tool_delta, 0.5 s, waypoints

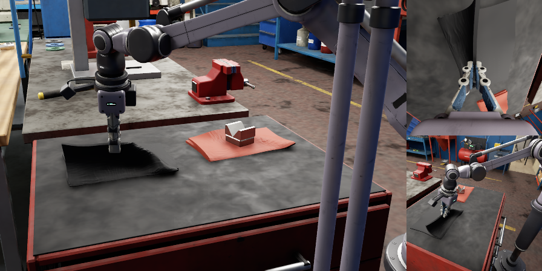R -191 341 878, -7 97 23, -11 -24 97, 3. Camera 411, 0 34 94, 100 0 0

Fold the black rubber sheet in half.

R502499515497501502497
